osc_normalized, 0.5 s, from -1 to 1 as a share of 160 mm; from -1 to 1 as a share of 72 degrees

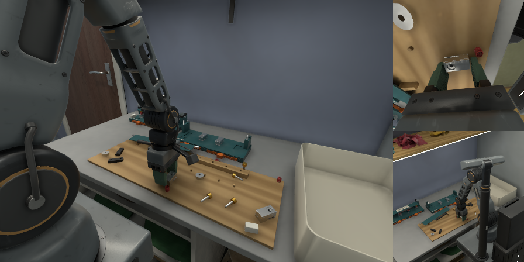R 362 -4 29, 0 -1 -100, -100 -7 0, 49. Base. Camera 11 -287 377, 81 42 -41, 46 -89 1

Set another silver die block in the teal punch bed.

[0.011, -0.001, 0.099, 0.003, -0.001, 0.007, 0.20, 0.000, 0.000, 0.000]
